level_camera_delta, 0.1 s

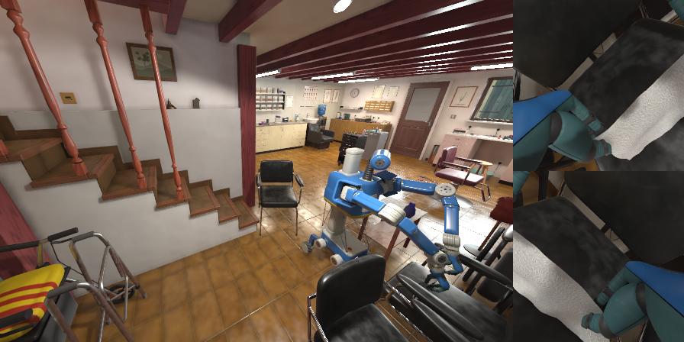R 1028 1009 658, -15 95 27, 45 31 -84, 2, tips 16 29 125, 17 47 124, 4 46 125. L 1208 1008 754, -14 95 27, -45 -30 84, 2, tips 13 -35 125, 22 -51 126, 2 -53 126. Base. Camera 1580, 0 39 92, 100 -1 0

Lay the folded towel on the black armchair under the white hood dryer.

R512513479496500498498t501522493i502489495m501495497 L512513478497500499498t507463483i496524488m503514493 B500500500
